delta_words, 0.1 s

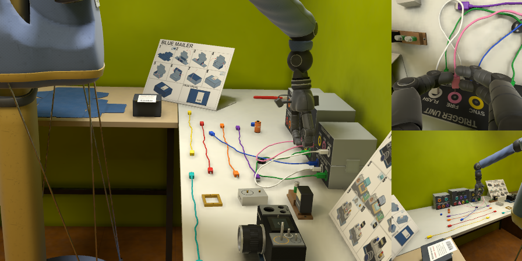R 351 534 1517, 11 97 -20, -5 20 98, 6, tips 0 -18 159, 15 6 160, -15 15 161. Base. Camera 640, 1 31 95, 100 -3 0

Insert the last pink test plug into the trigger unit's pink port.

R right 3 down 1 tipaway 0 close 6t500517490i500487492m500486493
